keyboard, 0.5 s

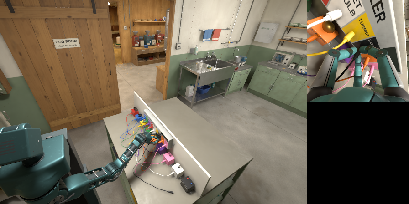R 59 921 821, 76 49 42, 63 -44 -64, 9, tips 0 -11 151, 12 7 151, -11 6 151. Base. Camera 1943, 2 56 83, 100 -3 0

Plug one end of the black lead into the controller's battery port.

> d1 w1 z22 thumb 1 8 -7 index -8 -4 -13 middle 9 -5 -13
